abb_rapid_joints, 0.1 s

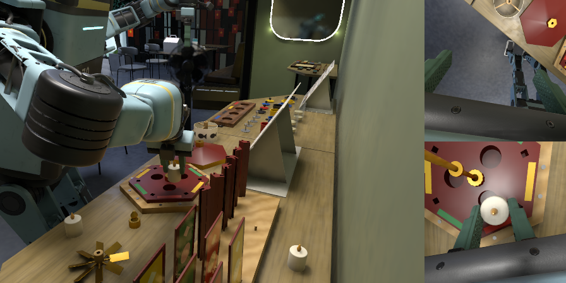R joints 86 53 -97 129 70 -59 -2, 337 -132 98, 6 37 -93, 98 -17 -1, 34. L joints 128 70 -88 114 -70 110 -132, 362 363 389, 0 0 -100, 0 -100 0, 110. Torso joints 497. Base. Camera 381 -861 468, 7 93 -37, 100 -6 4
T_ROB_R: MoveAbsJ [86.1,52.6,-97.4,128.7,70.2,-58.7,-1.8], vmax, fine, tool0;
T_ROB_R: g_MoveTo 34.3;
T_ROB_L: MoveAbsJ [128.3,70.1,-87.6,114.0,-70.4,110.3,-132.3], vmax, fine, tool0;
T_ROB_L: g_MoveTo 110.0;
Set_torso [496.7];
Set_base [0.0,0.0,0.0];

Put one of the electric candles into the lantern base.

T_ROB_R: MoveAbsJ [83.5,50.6,-98.7,129.0,66.0,-58.0,-0.1], vmax, fine, tool0;
T_ROB_R: g_MoveTo 24.4;
Set_base [0.0,0.1,0.0];
